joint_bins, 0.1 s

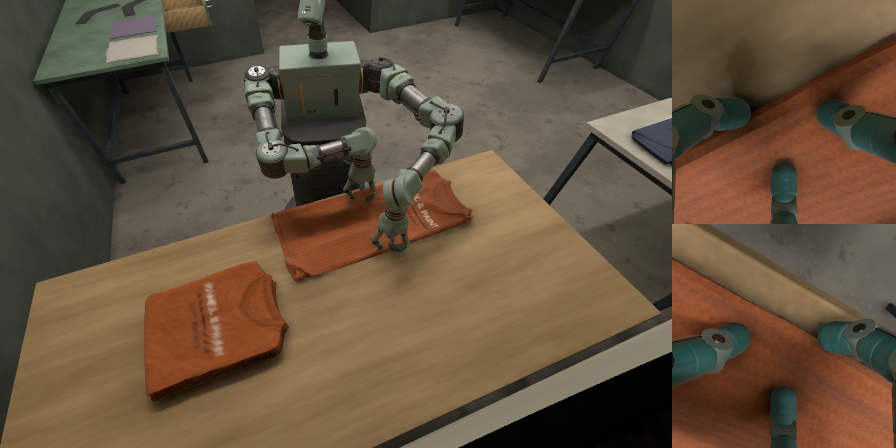R joints 84 -3 -90 102 -133 112 144, 362 111 18, 1 1 -100, -25 97 0, 48, tips 0 -32 146, 28 16 147, -28 16 147. L joints 95 26 -105 75 -111 93 -55, 589 171 18, 0 0 -100, 26 -96 0, 47, tips 0 31 146, 28 -16 146, -27 -16 146. Torso joints 262. Base. Camera 1164 -39 893, -61 4 -79, 10 99 -2

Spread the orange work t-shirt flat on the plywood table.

128 128 128 128 128 128 128 75 128 132 128 125 127 128 131 126 128 128 128 128 128 128 128 128 76 128 124 128 125 129 128 132 129 128 128 128 128 128
